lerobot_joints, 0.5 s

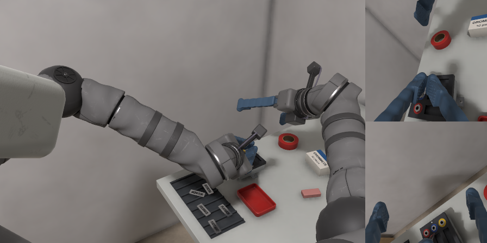R joints 72 8 -49 37 -110 68 -36, 811 0 154, 38 72 -58, 57 -68 -47, 124. L joints 91 9 -121 84 44 -74 -93, 739 6 81, 88 1 -48, -33 -71 -63, 0. Camera -6 -247 718, 70 43 -58, 49 -87 -5
{"right_j1.pos": 72.1, "right_j2.pos": 8.1, "right_j3.pos": -49.1, "right_j4.pos": 36.9, "right_j5.pos": -109.5, "right_j6.pos": 67.8, "right_j7.pos": -35.7, "right_grip.pos": 100, "left_j1.pos": 90.8, "left_j2.pos": 8.9, "left_j3.pos": -120.6, "left_j4.pos": 83.6, "left_j5.pos": 44.2, "left_j6.pos": -74.3, "left_j7.pos": -93.2, "left_grip.pos": 0}

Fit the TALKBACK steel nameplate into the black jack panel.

{"right_j1.pos": 72.1, "right_j2.pos": 8.1, "right_j3.pos": -49.1, "right_j4.pos": 36.8, "right_j5.pos": -109.5, "right_j6.pos": 67.8, "right_j7.pos": -35.7, "right_grip.pos": 100, "left_j1.pos": 90.2, "left_j2.pos": 3.3, "left_j3.pos": -123.2, "left_j4.pos": 78.1, "left_j5.pos": 49.2, "left_j6.pos": -77.6, "left_j7.pos": -101.0, "left_grip.pos": 0}
